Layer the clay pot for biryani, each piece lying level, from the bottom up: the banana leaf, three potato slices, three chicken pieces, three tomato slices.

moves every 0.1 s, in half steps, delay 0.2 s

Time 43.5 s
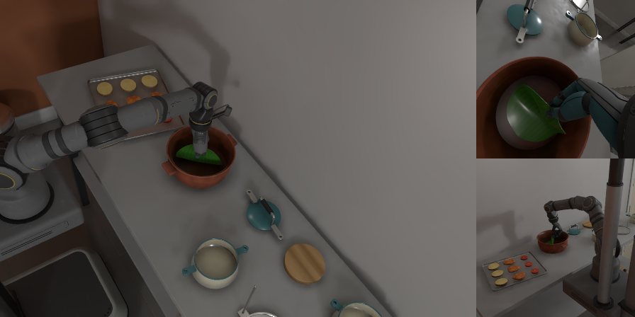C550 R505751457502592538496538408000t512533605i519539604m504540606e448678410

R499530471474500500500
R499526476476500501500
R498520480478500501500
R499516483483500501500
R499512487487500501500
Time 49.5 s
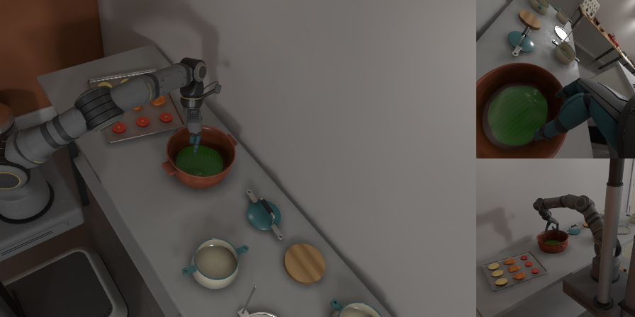C550 R498737465504599517515516402048t513497605i513581606m505536562e442672421

R447502585508456486500t500499500i500499500m500500501
R444504590508456486500
R442506593507456485500m500500501
R439510598507456485500
R437512600507456485500
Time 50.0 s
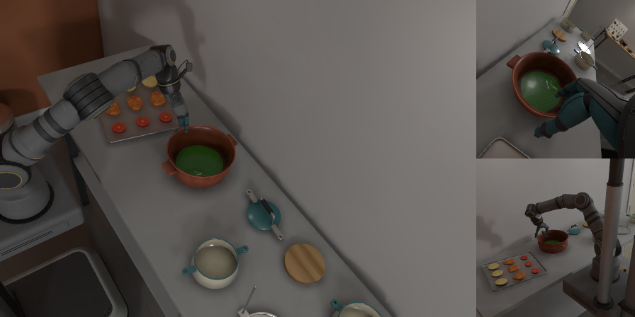C550 R486738483508597524548518414048t513498605i513581606m505537563e437668425

R437516600507456485500
R437518600508456486500
R439520598508456486500
R441520595508456486500
R446520591507456485500
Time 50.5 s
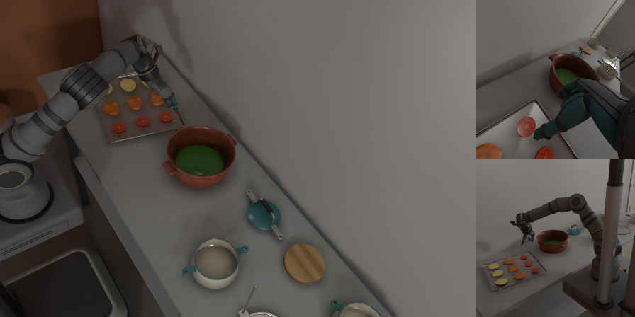C550 R472741506509594532575515436050t513497605i513582606m505537563e433669434

R448520588508456484500
R451522582508456486500
R452524581508456486500
R456528578508456486500
R457534577508458486500
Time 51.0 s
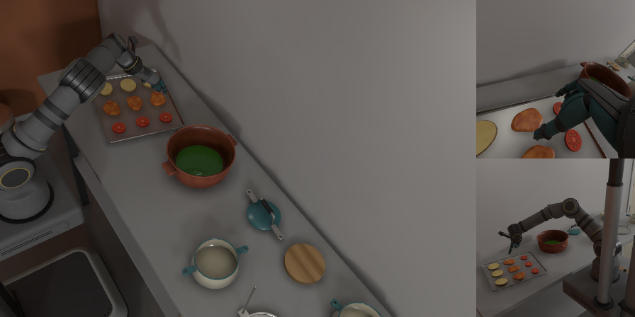C550 R458747528507591540595507468050t513497605i513582606m505537563e430674442

R468540567507466488500
R478544554505476492500
R490530534503486495500
R498516515
hold
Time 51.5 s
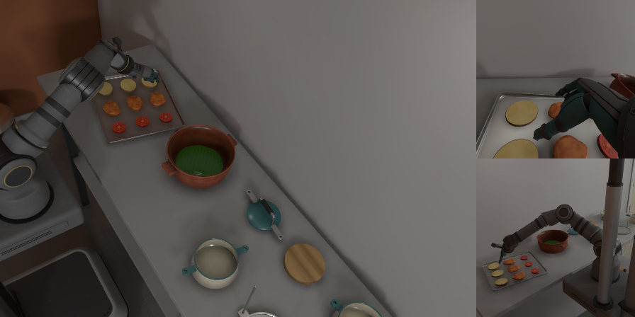C550 R452754542504589545600500491050t513497605i513582606m505537563e427681450

hold
hold
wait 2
R502496497
hold
R502496497
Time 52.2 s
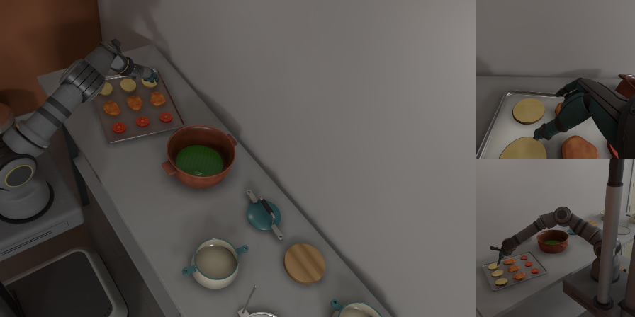C550 R451756543504589545600500492050t513497605i513582606m505537563e427682450

hold
hold
R503508514
R505518529
R507530542
R506536544
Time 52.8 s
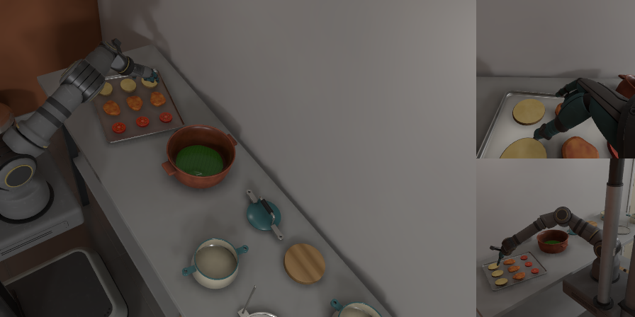C550 R452757545504589545600500492050t513497605i513582606m505537563e427684451

R506538536
R504538528
R503532518
R501524510
R502512504
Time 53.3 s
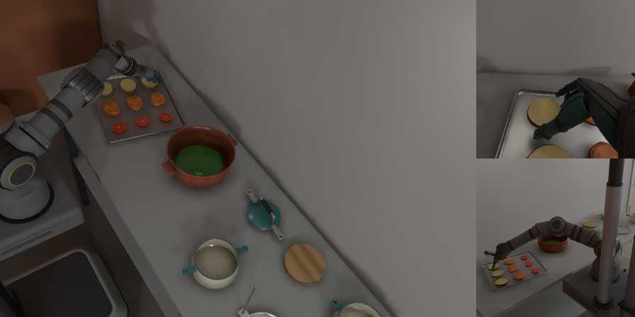C550 R453765553504589545600500492050t513497605i513582606m505537563e423695458

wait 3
Rt500504500i500496500
hold
hold
R501500498t499503500i500497500
Rt499504500i500497500
Ri500497500
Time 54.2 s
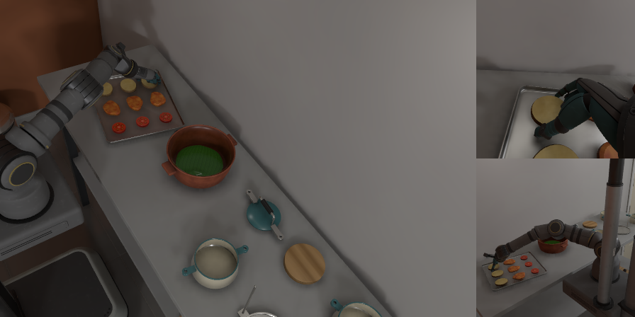C550 R453766553504589545600500492044t513500605i513577606m505537563e423697458

Ri500497500
Rt499504500i500497500
Rt499499500i500501500
Rt499504500i500497500m500500499
Rt499508500i500493500m500500497
Rt499511500i500489500
R501490498m500500497
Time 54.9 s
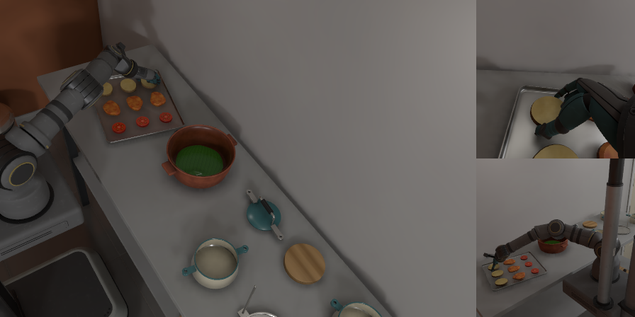C550 R453766553504589545600500492041t514502605i513574606m505537562e423697458

R502472497500502500500t500512500i501489500m500500497
R511448483500508500500
R526428458500518500500i501489500m500500497
R543424430500530500500
R557432408500538500500
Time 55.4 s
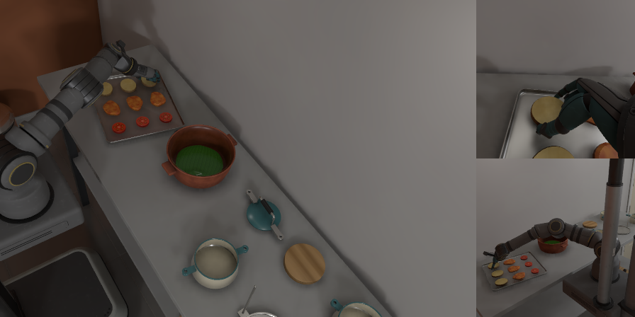C550 R453761552505589545599500490038t513504605i513573606m505537558e424692456

R564446394500544500500m500500498
R568458387500546500500
R571464386499546502500
R572468385497544501500m500500498e526462448
R572472385497544501500
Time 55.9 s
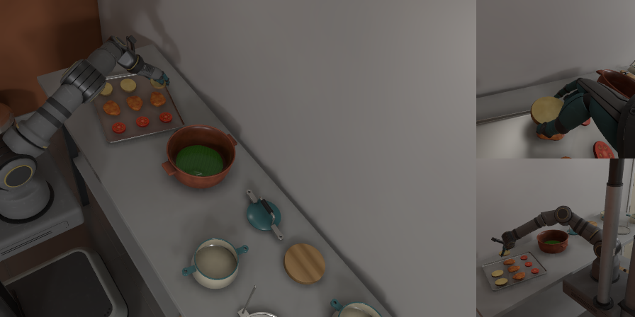C550 R466748531518589543592500461038t513504605i513573606m505537555e429678445

R572474385500544500500
R572476385500544500500
R572478385500544500500
R572480385497544501500
R572482385500544500500
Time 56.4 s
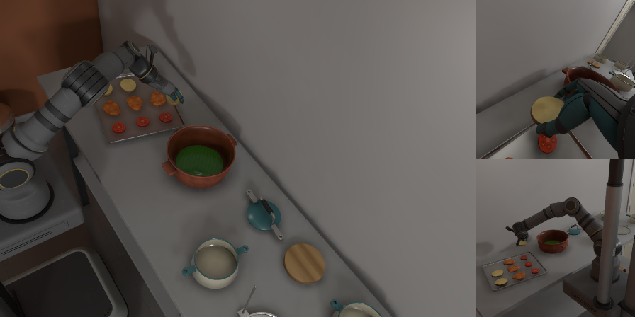C550 R483743506530589534574500433038t513504605i513573606m505537553e434670434

R572484385500546500500
R572486385500546500500
R572490385497546501500
R574494386498544499500
R567502396500536500500
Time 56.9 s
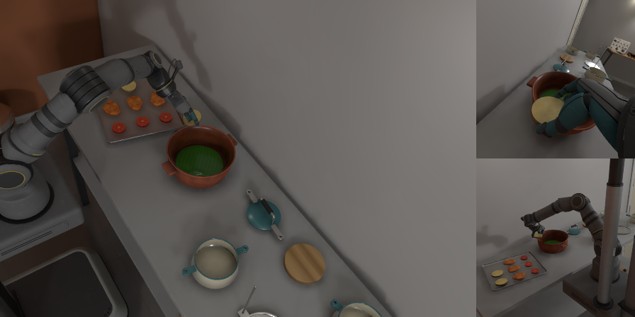C550 R499739481540589522548500412038t513504605i513573606m505537553e436668426

R557510413500526500500
R537514441500514500500
R520508468
hold
hold
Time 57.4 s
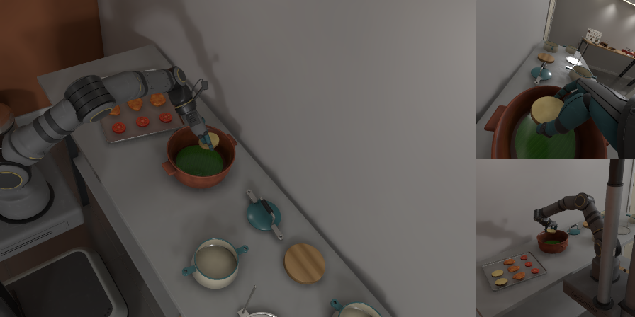C550 R511740461544589513527500404038t513504605i513573606m505537553e440669421

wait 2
R500500500500502500500
R502510497
R508526491500506500500
R513548487500510500500
R517566485500512500500t502511500i500489499m500501499
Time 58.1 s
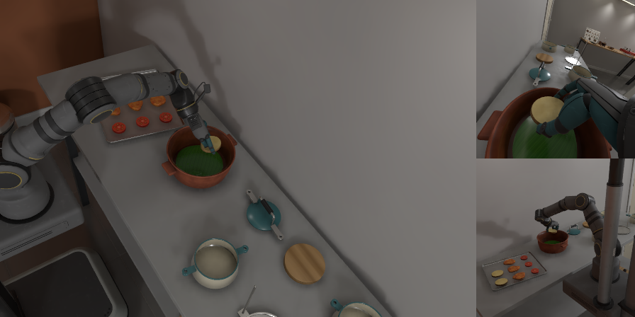C550 R512741460544589512526500404038t513504605i513573606m505537553e440670421

R514576485500510500500
R510580487500508500500
R508572491
R505558496
R502542497500502500500
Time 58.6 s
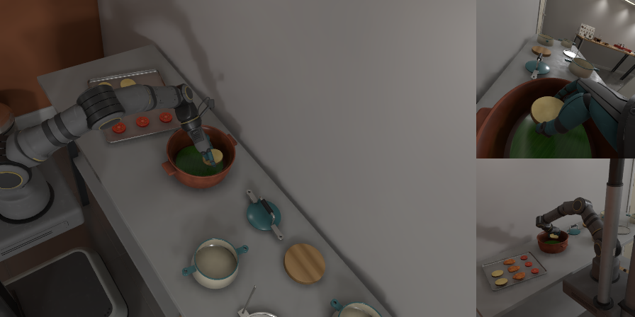C550 R515756457545589509519500402038t515504605i512572605m505538552e445679424

R501528498t499511500i501490500
R501518498
hold
hold
hold
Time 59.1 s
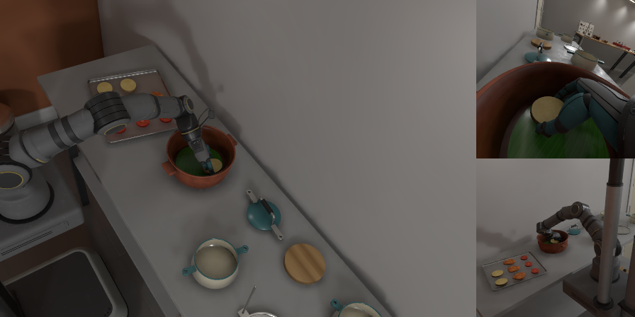C550 R515765457545589508518500402038t514504605i513573605m505538552e447683426

hold
hold
R497500501
hold
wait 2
Rt500508500i501492500
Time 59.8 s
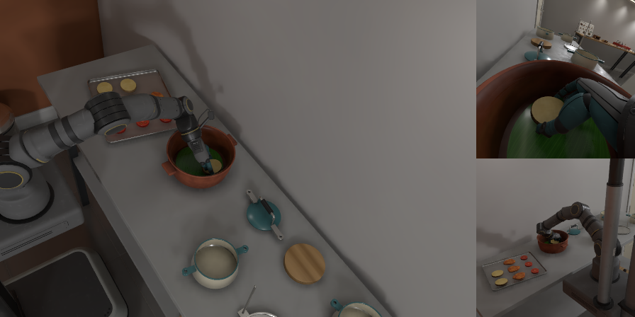C550 R515765457545589508518500402039t514504605i513573605m505538552e447683426

Rt500503500i500497500
Rt500499500i500501500
Rt500499500i500501500
Rt500498500i500502500
Rt500498500i500502500
Rt500495500i500506500m500500502
Rm500499505
Rt499498500
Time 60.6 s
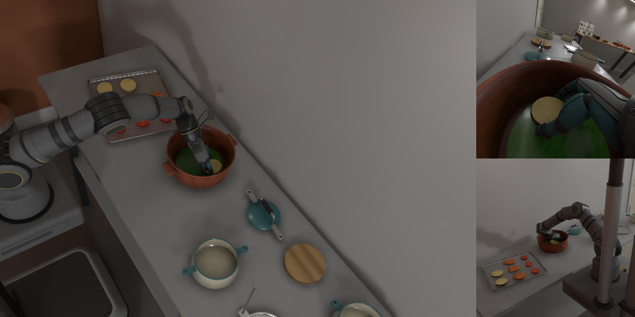C550 R515765457545589508518500402043t514501605i513576605m505538552e447683426

Rm500500505
Rm500500505
Rm500500505
hold
hold
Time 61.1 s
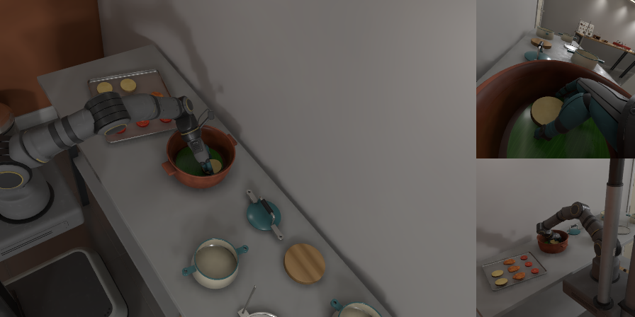C550 R515765457545589508518500402048t513498605i513581605m505537560e447683426

R496470502500496500500
R490440508500492500500
R472412522500482500500e474436477
R452408536499470502500
R436414550499460502500
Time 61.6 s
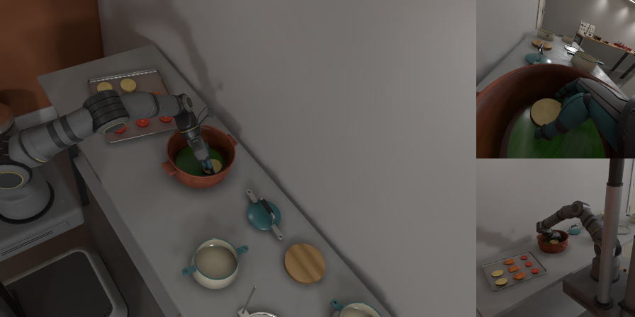C550 R513757459544589510523500403048t513498605i513581605m505537562e444677424

R428428559499456502500
R420444568499456502500
R417456573499456502500
R411466579499456502500
R409476582499456502500
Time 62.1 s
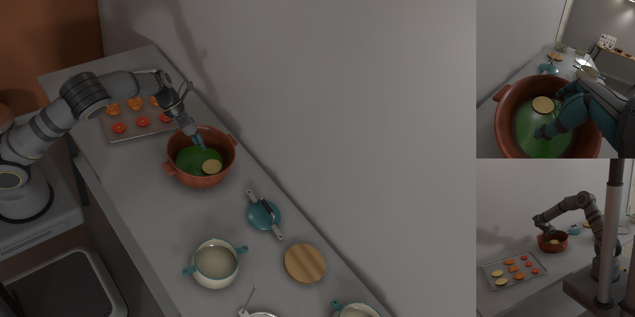C550 R499742470539589521549499413048t513498605i513581605m505537562e434663421

R407486585499456502500
R407494588499456502500
R409502589499458502500
R409508589499458502500e491506525
R408514591501458503500e496512528
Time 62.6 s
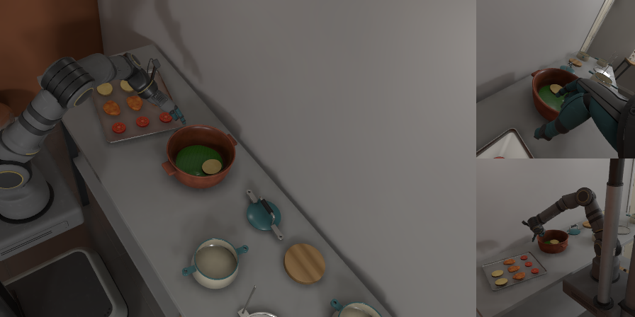C550 R478738489530590532575499434048t513498605i513581605m505537562e428659424

R409518589502456501500e499516532
R409522589500456500500
R412524589500456500500
R411526590499454502500
R413530590501454503500
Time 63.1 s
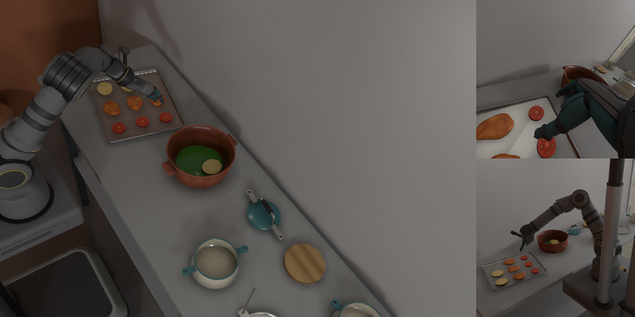C550 R457742509517590539592499462048t513498605i513581605m505537562e427662432

R416536589499456502500
R423542586500460500500
R441548572500468500500
R463546552502478501500
R482532529
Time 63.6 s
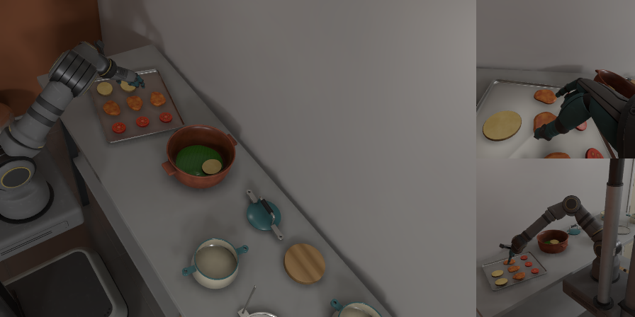C550 R438750529503591542600499494048t513498605i513581605m505537562e425671443

hold
hold
hold
hold
hold
R503498499
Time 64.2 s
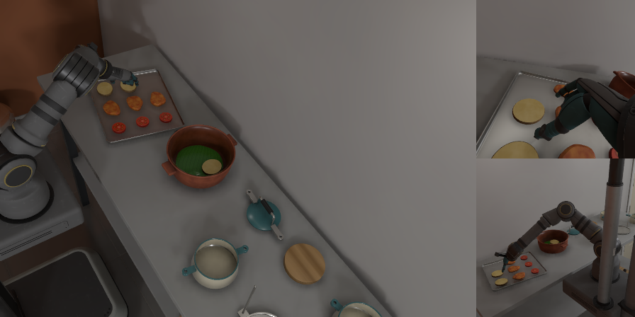C550 R434755535500591542600500501048t513498605i513581605m505537562e425674446

hold
R504498498
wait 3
R502510515
R503520530
R502532542
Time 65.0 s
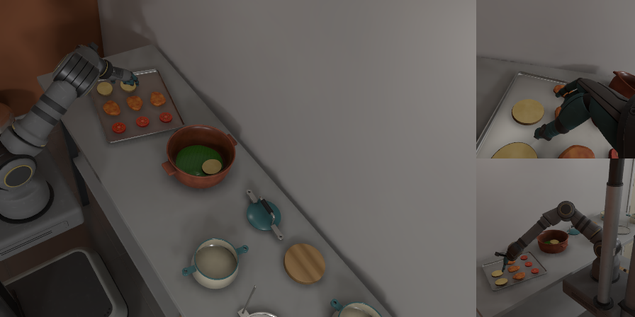C550 R435755535500591542600500501048t513498605i513581605m505537562e425675447

R503538540
R502540534500498500500
R502538527
R501530517
R502524508
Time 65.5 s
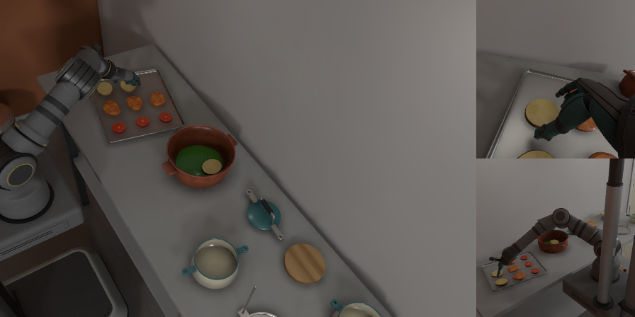C550 R435763543499591542600500501048t513498605i513581605m505537562e424684454

hold
R502504501
hold
hold
Rt500501500
Rt500503500i500497500
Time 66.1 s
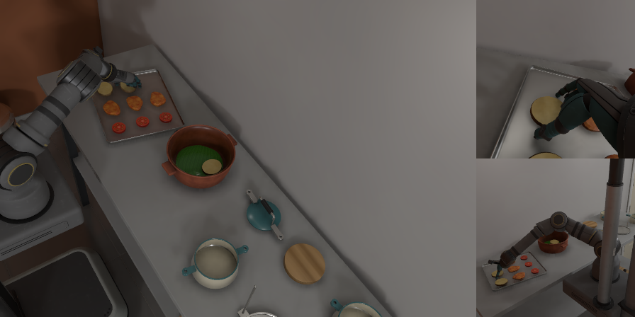C550 R435766545499591542600500501047t513498604i513579605m505537562e423687455

Rt500505500i500495500
Rt500505500i500495500
Rt500505500i500495500
Rt499505500i500494500
Rt499505500
Rt499505500i500494500
Rt499502500i500499500
Rt499504500i500495500
Rt499509500i500491500m500500498
R501498498t500512500i501488500m500500497
R502482497
R507462493500502500500t500513500i501488499m500500497
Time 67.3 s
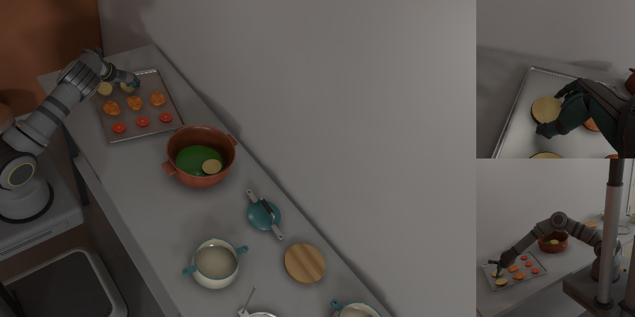C550 R435766545500591542600500501038t513504604i513572605m505537561e423687455

R526436474500504500500m500500497
R546424449500508500500e528442447
R569430423500510500500
R581442409500512500500m500500498
R588456401500514500500
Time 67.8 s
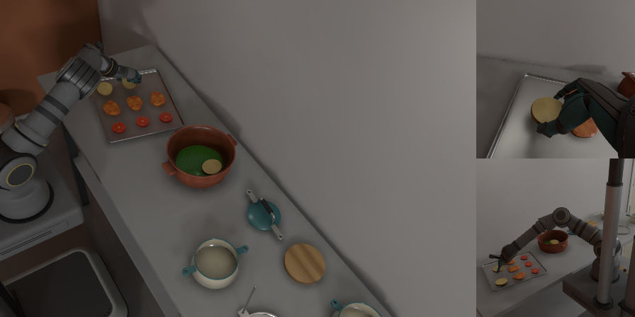C550 R440756540501591542600500498036t513505605i513570605m505537557e427677447

R590464398500514500500
R592468397499514502500t502512499m500500498
R592470397499514502500
R592472397499516502500
R591472399500516500500t501512500i500489499m500501498
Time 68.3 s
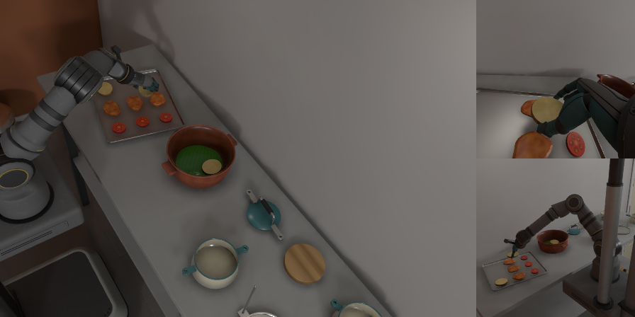C550 R459747518505591542599500489035t513505604i513570605m505537555e431664430

R591474399500516500500e496468434
R592476397498514499500
R591478396498514499500
R591480396498514499500
R592484397500516500500
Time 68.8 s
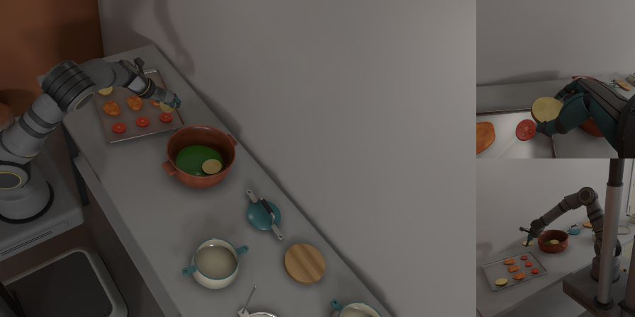C550 R480741496509591541597500477036t514506605i512570605m505538552e430657416

R591492399500514500500
R578502412500512500500
R561510432
R537510459
Rt499512499
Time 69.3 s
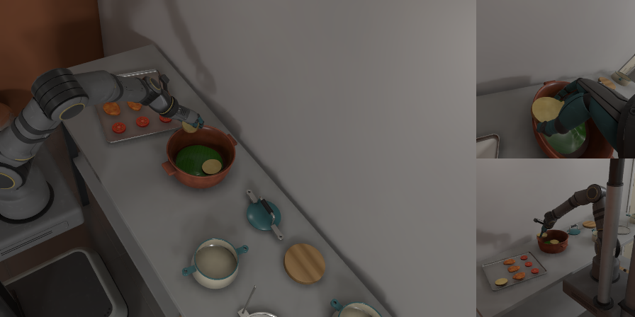C550 R499739475514591540595500468036t514506605i512570605m505538552e429656408

hold
hold
R500500500
hold
hold
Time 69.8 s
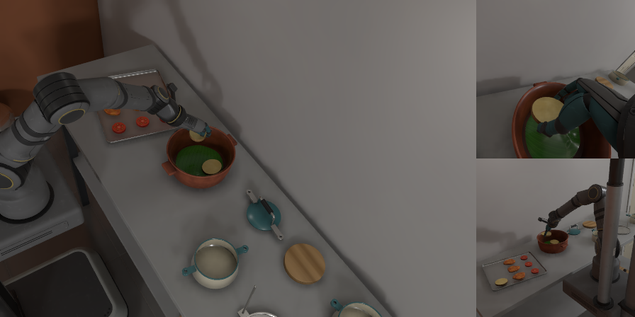C550 R502741471514591540594500467036t513506604i512570605m505538552e430656407

R500502500
hold
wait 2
R503524499
R507552500e533528504
R510582499e548542506
